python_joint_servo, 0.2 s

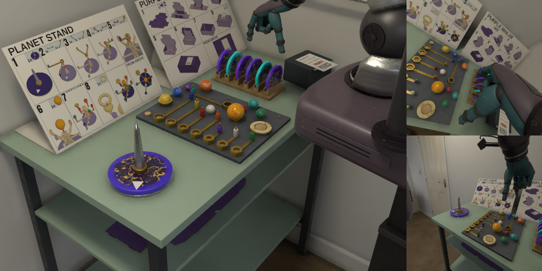R joints 9 24 -20 126 -81 -24 62, 457 -128 244, 0 1 -100, 100 1 0, 67, tips 15 -10 124, 15 100 125, 6 44 74, -10 40 66, -21 39 60. Torso joints 863. Base. Camera -308 833 764, 60 -57 -56, -69 -72 0
arm.servo_j([0.165, 0.426, -0.353, 2.194, -1.422, -0.421, 1.089])
arm.gripper.move(0.067)
arm.move_thumb(0.015, -0.010, 0.124)
arm.move_index(0.015, 0.100, 0.125)
arm.move_middle(0.006, 0.044, 0.074)
arm.move_ring(-0.010, 0.040, 0.066)
arm.move_little(-0.021, 0.039, 0.060)
torso.move(0.863)
base.move(0.000, 0.000, 0.000)

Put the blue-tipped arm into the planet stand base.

arm.servo_j([0.164, 0.544, -0.300, 2.107, -1.426, -0.500, 1.099])
arm.gripper.move(0.050)
arm.move_thumb(0.015, 0.002, 0.124)
arm.move_index(0.015, 0.086, 0.125)
arm.move_middle(0.007, 0.044, 0.075)
